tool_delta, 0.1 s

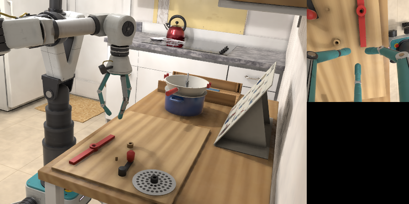R -89 418 991, 0 100 1, -47 -1 88, 37, tips 0 -25 200, 22 12 199, -21 12 200. Base. Camera 531, 3 35 94, 100 -8 0

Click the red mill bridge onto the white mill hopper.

R559472521501500507499t500500499i499500500m500500500 B500500500
